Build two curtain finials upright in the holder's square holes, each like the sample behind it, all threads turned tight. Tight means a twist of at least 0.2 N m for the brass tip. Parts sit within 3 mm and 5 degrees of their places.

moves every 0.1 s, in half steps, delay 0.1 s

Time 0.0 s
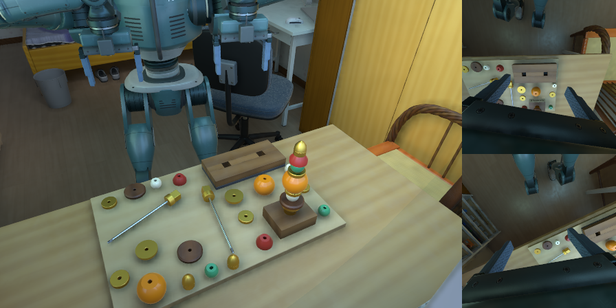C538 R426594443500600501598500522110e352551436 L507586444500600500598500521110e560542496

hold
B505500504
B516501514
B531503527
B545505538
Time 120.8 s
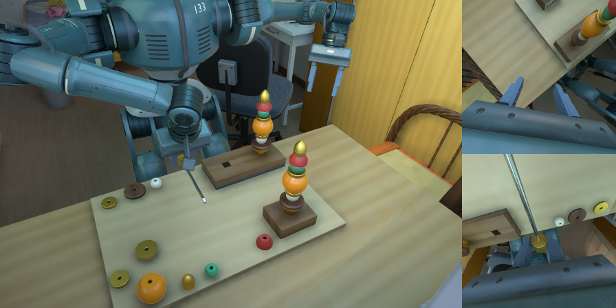C538 R471626402481591536412501452029e409551380 L566612462482591462409500541060e568579556

R526486523495436497500e564484511
R529490521493436493500
R529496521491438487500
R532500520490440482500
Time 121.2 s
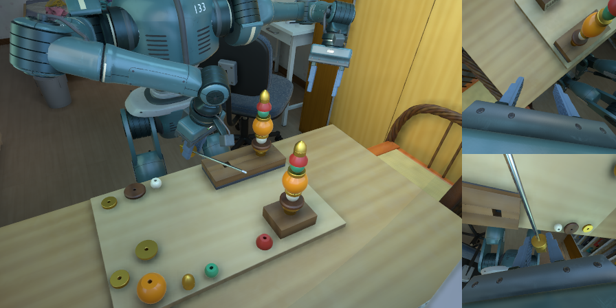C538 R477624407471593520444500417029e422549382 L566612462482591462409500541060e568579556

R533504518488442474500
R533506518490444468500
R533510518493448462500
R534512517496452457500
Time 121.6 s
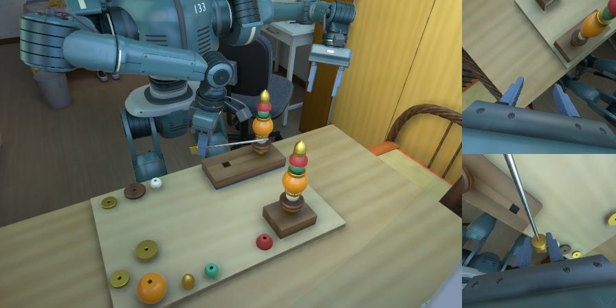C538 R484625411486599502484500401029e426547383 L566612462482591462409500541060e568579556

R533514516500456455500
R530514516504458453500
R529514518507460450500e437536484
R527514517511462448500e430546487
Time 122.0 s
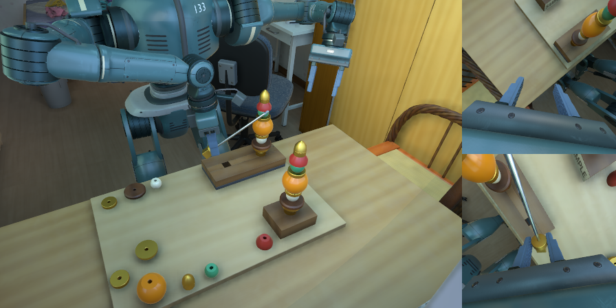C538 R491628415519598504518500402029e418552380 L566612462482591462409500541060e568579556

R523512517516466448500e424556490
R519510514519468451500
R515510514519472455500
R513508513519476458500
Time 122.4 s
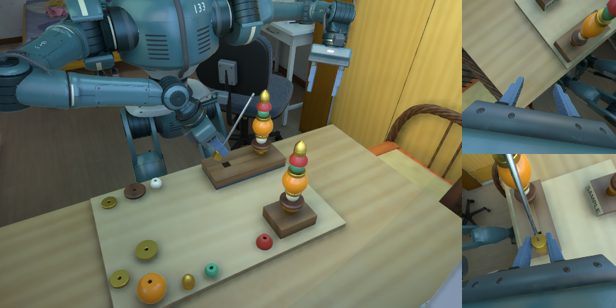C538 R495631419551583523542500409029e402563378 L566612462482591462409500541060e568579556

R511504512522478462500
R511504509521480466500
R509504508520482468500
R505504508519484469500
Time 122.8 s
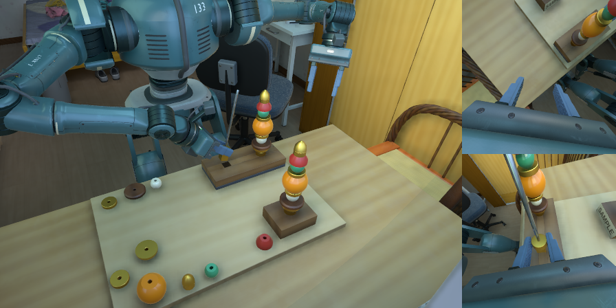C538 R498632421565562543555501416029e392576380 L566612462482591462409500541060e568579556

R503508507515486476500
R504514505510492485500
R504510505504496493500
hold
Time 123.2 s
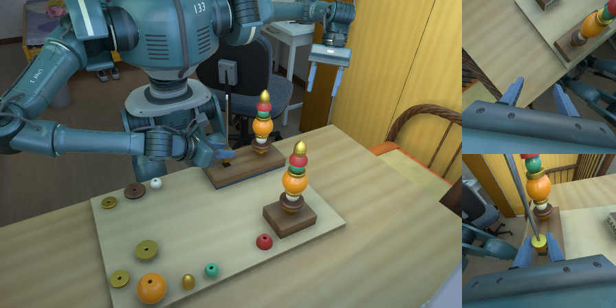C538 R499634422570547554561500421029e387591384 L566612462482591462409500541060e568579556

hold
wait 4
R498502499
R497506498499504497500
R497510498499508497500
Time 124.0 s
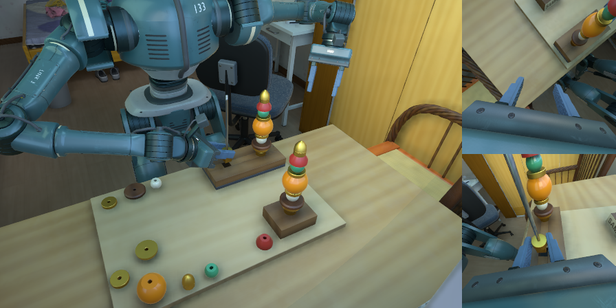C538 R499634422570547554561500421029e388592385 L566612462482591462409500541060e568579556

R497510498
R498510499500504500500
R501510498
R500512500
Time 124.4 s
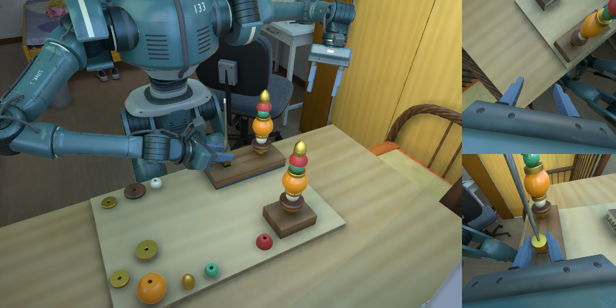C538 R498636422573546551558499419029e386593385 L566612462482591462409500541060e568579556

R500512500
R500510500
R500510500
R500510500
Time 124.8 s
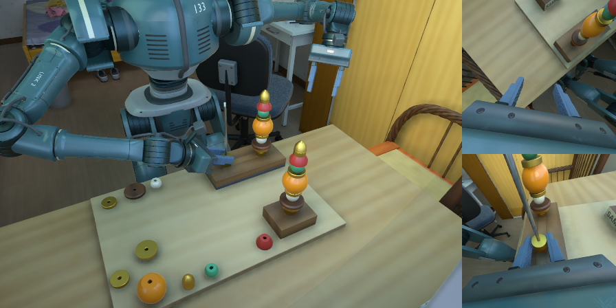C538 R498639422573546551558499418029e386594386 L566612462482591462409500541060e568579556

R500512500
R500512500
R500510500
R500508500
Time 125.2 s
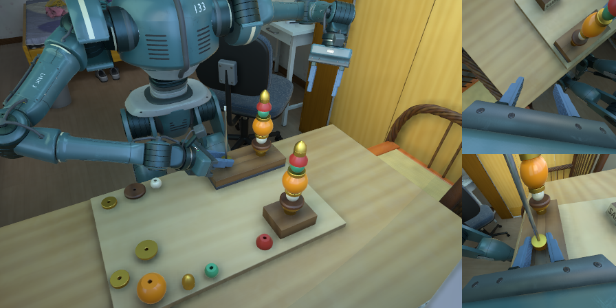C538 R498641422573546551558499418029e386596386 L566612462482591462409500541060e568579556

hold
hold
hold
R498500499500500500513
hold
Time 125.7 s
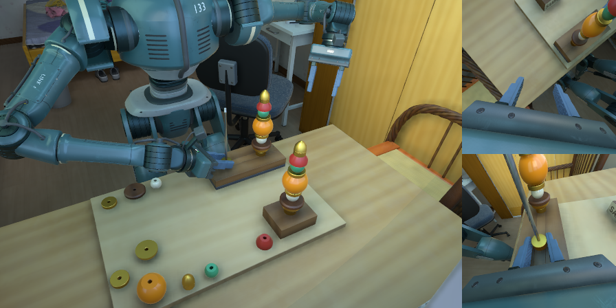C538 R498642422573546551558499418029e386597387 L566612462482591462409500541060e568579556

R500500500
hold
R493496496
R481488488
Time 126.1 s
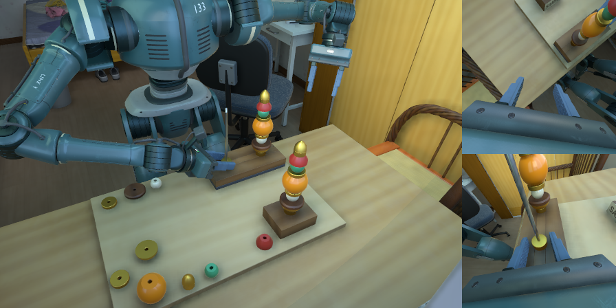C538 R498642422573546551558499418042e386597387 L566612462482591462409500541060e568579556

R471478479
R465468476
R461470468497506505520
R459482456493516512500
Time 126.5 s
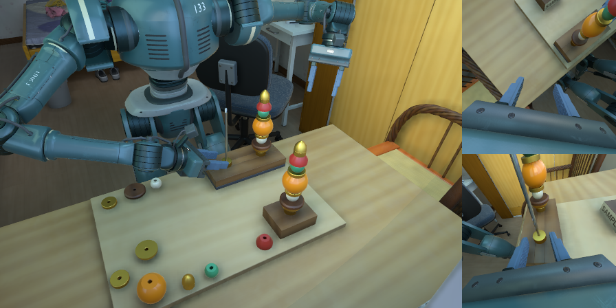C538 R493638418573546551558499418042e380594388 L566612462482591462409500541060e568579556

R453490440489524517500e454436502
R442488426488532523500e448428508
R437480416486536529500
R440470411490538531500
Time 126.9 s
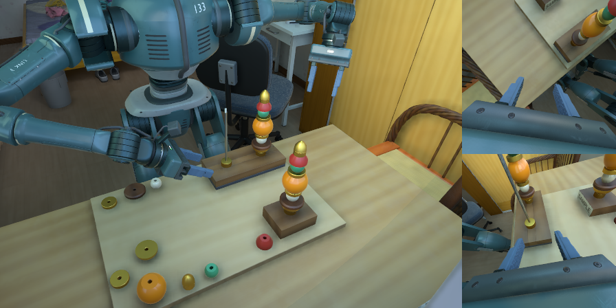C538 R482635406574558535543499410062e370581389 L566612462482591462409500541060e568579556

R447472403491538532500
R453488395493540533500
R453506390495542535500
R450520388499542535500
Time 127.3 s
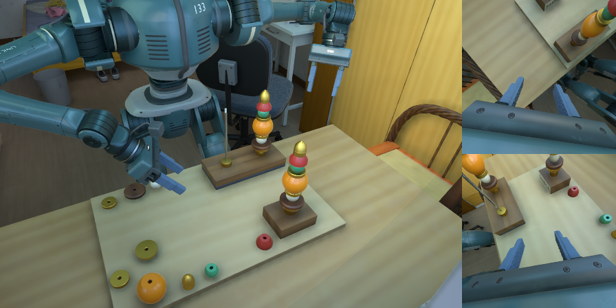C538 R471630385564576510517499401062e364571391 L566612462482591461409500541060e568579556

R448530394502540534500
R448534406503538533500e525486483
R455530425502530527500
R469522448502522520500
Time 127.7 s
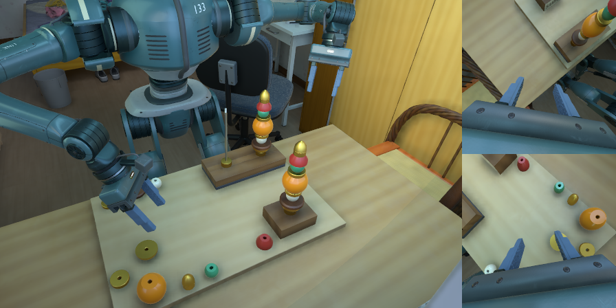C538 R460636363543590495487501401062e367568389 L566612462482591462409500541060e568579556

R481514469503514511500
hold
R497502498
hold
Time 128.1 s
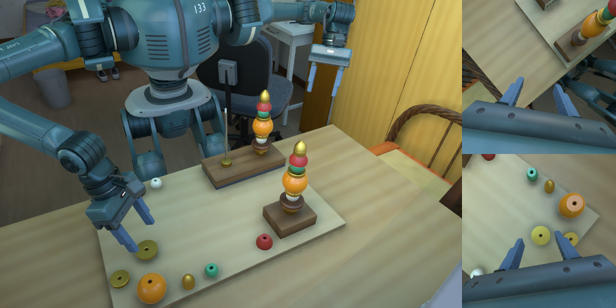C538 R455639355533594492476500403062e370568387 L566612462482591462409500541060e568579556

hold
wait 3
R500512500499500502500
R501526498
R501542498
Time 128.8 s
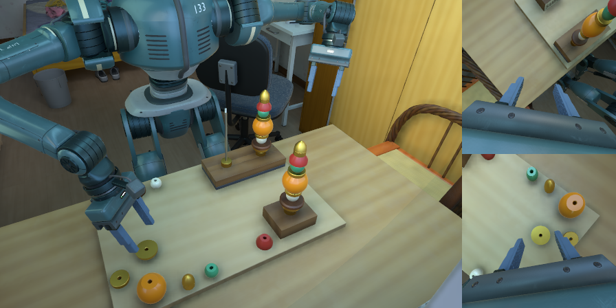C538 R455640355533594492476500403062e370568387 L566612462482591462409500541060e568579556

R501550498
R500544500
R502532501500500500474
R500518500
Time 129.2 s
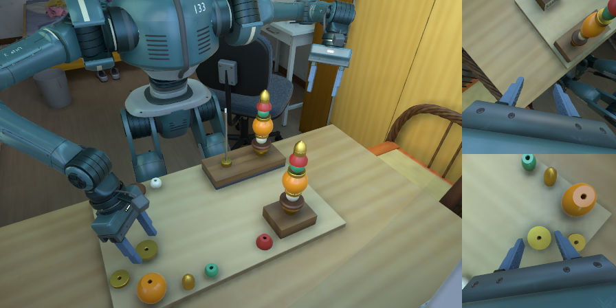C538 R455649355533594492476500403062e372571386 L566612462482591462409500541060e568579556

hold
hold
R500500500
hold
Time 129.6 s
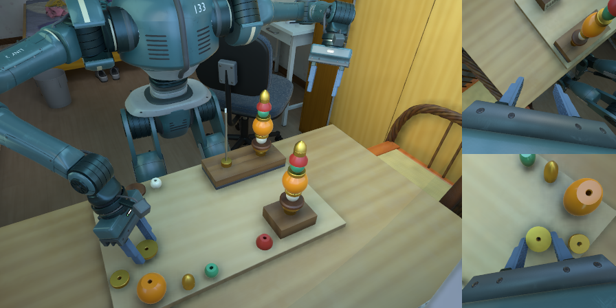C538 R455651355533594492476500403047e372572386 L566612462482591462409500541060e568579556

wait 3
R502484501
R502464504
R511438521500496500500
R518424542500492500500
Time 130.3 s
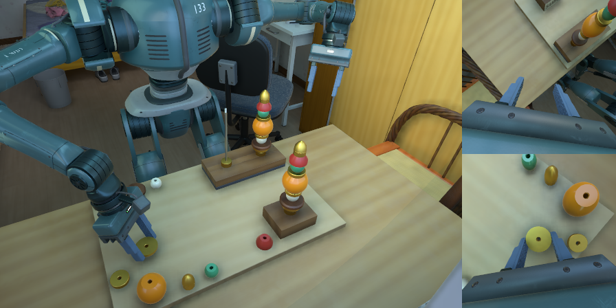C538 R455648355533594491476500403046e372571387 L566612462482591462409500541060e568579556

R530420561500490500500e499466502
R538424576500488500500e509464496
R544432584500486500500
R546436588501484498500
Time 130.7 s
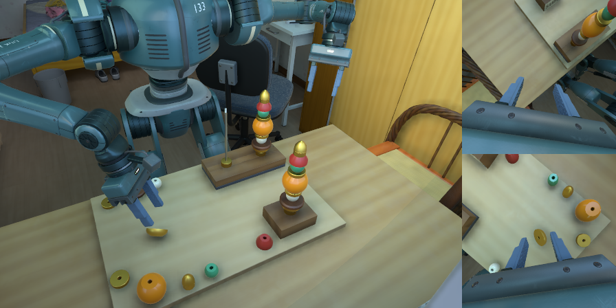C538 R461631367534594493483499401041e371564387 L566612462482591462409500541060e568578556

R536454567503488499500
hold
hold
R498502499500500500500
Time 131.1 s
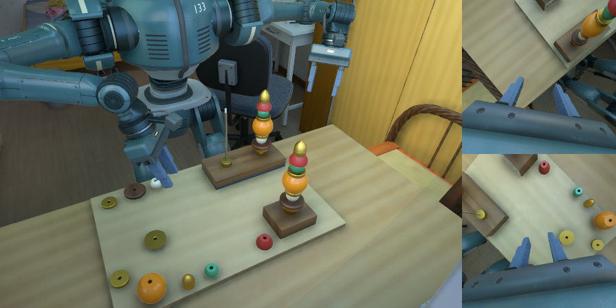C538 R468622380534594497491500400036e375561385 L566612462482591462409500541060e568579556

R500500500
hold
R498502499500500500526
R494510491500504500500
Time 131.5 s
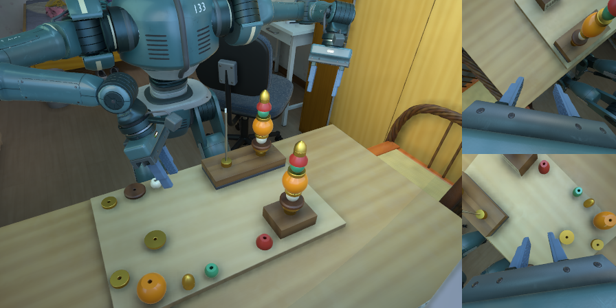C538 R468622380534594497491500400036e375561385 L566612462482591462409500541060e568579556

R488518478500510500500
R477528455500520500500
R467540437500528500500
R467550432500532500500
